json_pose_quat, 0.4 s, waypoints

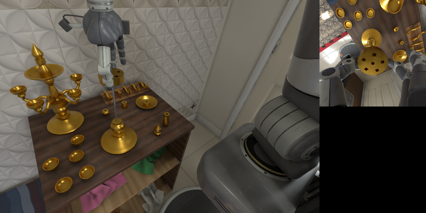R 491 242 328, 2 -3 -100, 86 -51 3, 71, tips 0 -48 176, 30 94 176, 0 46 178, -30 99 175. Base. Camera 57 399 571, 59 -50 -63, -59 -80 8
{"arm": {"position": [0.491, 0.242, 0.328], "rotation": [0.018, 0.868, 0.497, -0.001], "gripper": 0.071, "thumb": [0.000, -0.048, 0.176], "index": [0.030, 0.094, 0.176], "middle": [0.000, 0.046, 0.178], "ring": [-0.030, 0.099, 0.175]}, "base": [0.000, 0.000, 0.000]}

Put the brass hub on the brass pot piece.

{"arm": {"position": [0.492, 0.244, 0.309], "rotation": [0.059, 0.866, 0.492, -0.069], "gripper": 0.056, "thumb": [0.000, -0.030, 0.173], "index": [0.030, 0.095, 0.176], "middle": [0.000, 0.017, 0.172], "ring": [-0.030, 0.095, 0.176]}}
